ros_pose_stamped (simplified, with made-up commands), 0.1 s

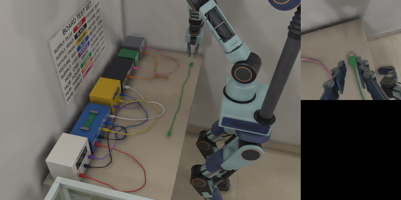R 309 -419 82, 1 -24 -97, -100 -2 0, 25. Base. Camera 165 1074 1074, 19 -70 -68, -96 -27 0
pose: {position: {x: 0.3089, y: -0.4188, z: 0.0822}, orientation: {x: 0.709, y: -0.695, z: 0.087, w: 0.083}}
gripper: {position: 0.0251}
base: {forward: 0.0000, left: 0.0000, turn_left: 0.000}

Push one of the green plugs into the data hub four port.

pose: {position: {x: 0.3077, y: -0.4223, z: 0.0826}, orientation: {x: 0.707, y: -0.696, z: 0.089, w: 0.085}}
